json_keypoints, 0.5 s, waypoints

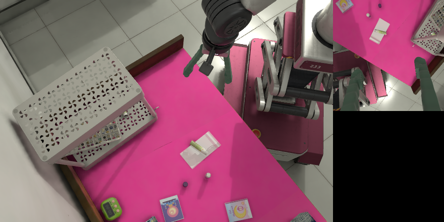R 330 -401 925, 0 0 -100, 0 -100 0, 96. Camera 710 -444 1632, -34 -6 -94, -18 98 0
{"arm": {"points": [330.5, -400.9, 1045.1, 330.2, -343.2, 924.9, 330.3, -459.2, 925.2]}}

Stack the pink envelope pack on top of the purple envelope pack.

{"arm": {"points": [412.2, -318.6, 898.9, 433.5, -258.4, 781.9, 449.0, -373.4, 783.0]}}
